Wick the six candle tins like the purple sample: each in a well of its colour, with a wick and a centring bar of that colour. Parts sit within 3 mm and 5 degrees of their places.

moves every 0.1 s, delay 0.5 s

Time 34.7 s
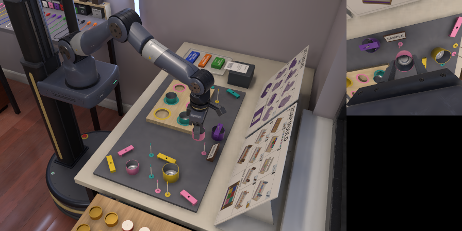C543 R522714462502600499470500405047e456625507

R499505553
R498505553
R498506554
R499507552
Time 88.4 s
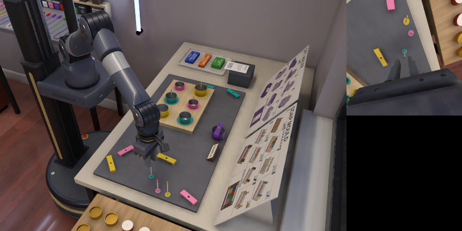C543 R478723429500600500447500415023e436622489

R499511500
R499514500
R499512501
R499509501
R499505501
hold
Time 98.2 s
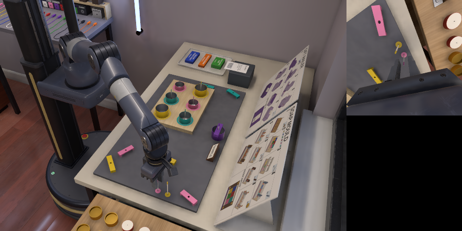C543 R485731412500600500446500416018e441644478

hold
hold
hold
hold
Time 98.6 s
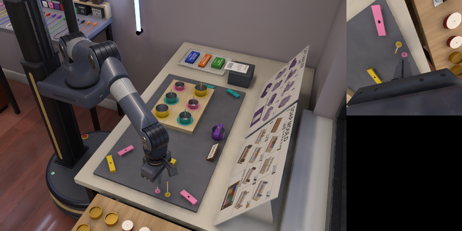C543 R485731412500600500446500416001e441644478

R500499502
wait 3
R499489503
R500479508
R503476521
R505478536
R507480547
R507482552
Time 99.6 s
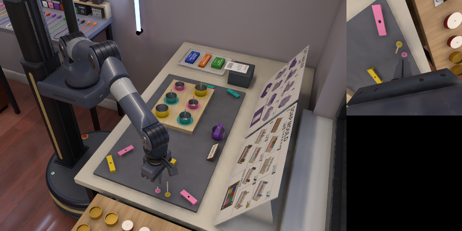C543 R485731412500600500446500416001e441644478

R507485554500500500500
R508487555
R508488555
R508489555
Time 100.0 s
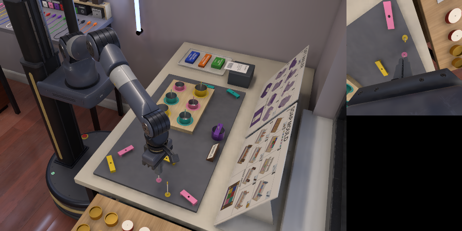C543 R487722423500600500446500416001e440627488

R508489556
R508490556
R507491555
R507491555
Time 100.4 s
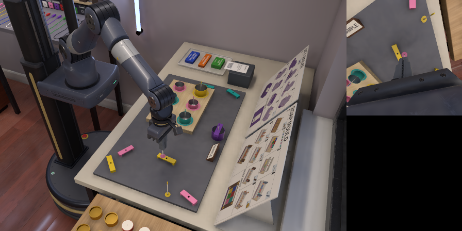C543 R490716447500600499447499416001e440613502

R508491554
R508492554
R508493555
R508493556
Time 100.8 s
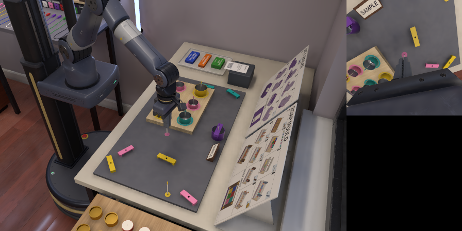C543 R493711471500600499446499416001e438603516

R508494555
R508495555
R507497555
R508498555
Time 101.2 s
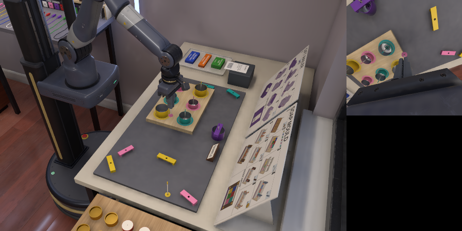C543 R497708495500600499446499416001e437598528

R508501554
R508504555
R507508552
R507512547
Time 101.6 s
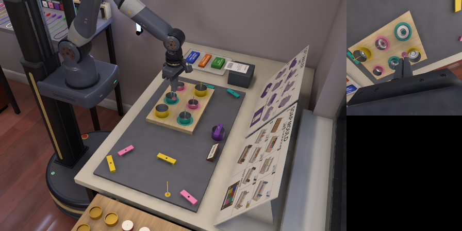C543 R500706519500600499446499416001e436595539

R505518539
R504523530
R502524517
R501522508
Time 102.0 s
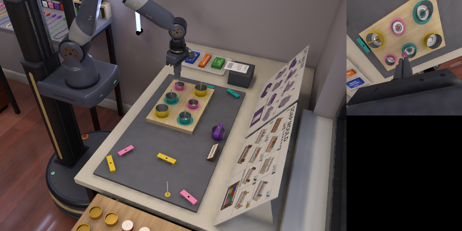C543 R503707540500600499447499416001e437595546

R499512502
hold
R499499499
hold
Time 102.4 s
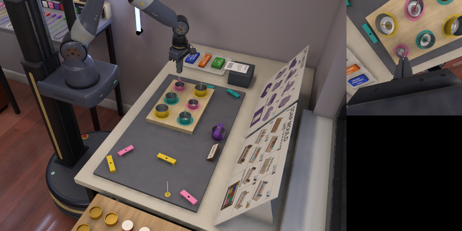C543 R506714558500600499447499415001e443599553

hold
hold
R499499498
hold
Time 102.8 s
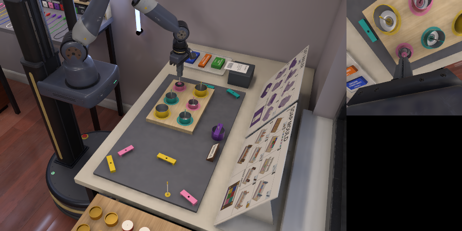C543 R506720560500600500447500415001e447602555

R499500498
hold
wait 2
R499505500
R499510500
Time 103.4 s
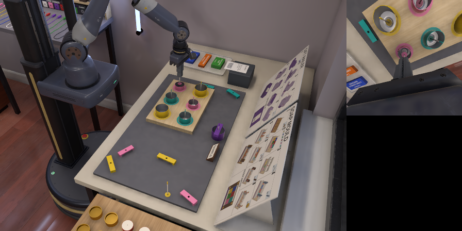C543 R506720560500600500447500415001e447602555

R499513500
R499513500
R499510500
R499507500
R499504499
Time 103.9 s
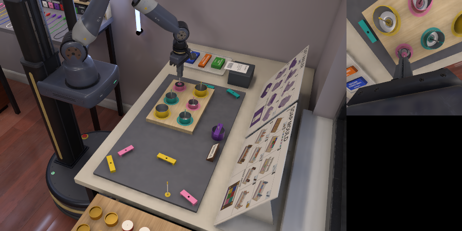C543 R506722560500600500447499415001e448603555

R500502499
hold
R499500500500500500517
hold
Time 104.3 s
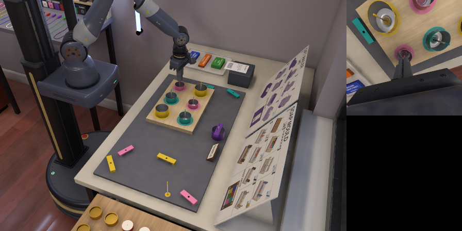C543 R506727560500600500447499415001e451605555

hold
R499499499
hold
hold
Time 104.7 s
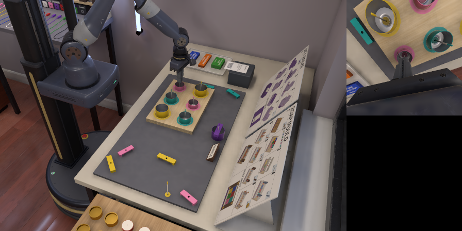C543 R506728560500600500447500415001e452605555

hold
R499487500
R499475498501500499504
R498473487
